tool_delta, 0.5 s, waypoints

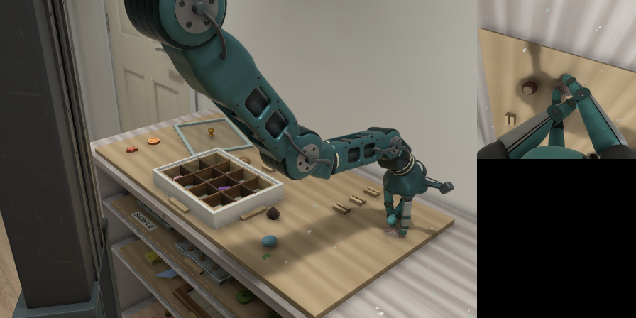R 384 643 953, 10 99 5, -91 11 -40, 35, tips 0 35 135, 18 11 162, -18 10 162. Base. Camera 694, 0 45 90, 100 1 0

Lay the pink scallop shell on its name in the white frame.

R500498477500500500485t500500500i491495497m508495497 B500500500
